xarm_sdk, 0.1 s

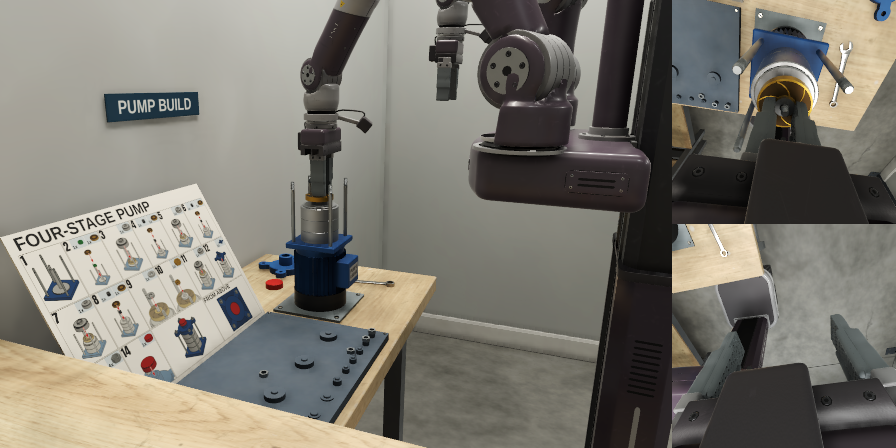R 287 -295 1155, 1 0 -100, 6 -100 0, 94. L 450 52 974, 0 0 -100, 5 -100 0, 20. Base. Camera -24 996 1180, 41 -88 -26, -91 -42 0
right.set_servo_cartesian([286.7, -294.9, 1155.2, -179.9, -0.5, 3.3])
right.set_gripper_position(850)
left.set_servo_cartesian([450.0, 52.0, 973.9, -180.0, 0.3, 2.8])
left.set_gripper_position(178)
base.move(0.0, 0.0, 0.0)

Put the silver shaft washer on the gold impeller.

right.set_servo_cartesian([286.6, -294.8, 1155.4, -180.0, -0.6, 3.3])
left.set_servo_cartesian([449.7, 51.9, 974.0, -180.0, 0.3, 2.8])
left.set_gripper_position(269)
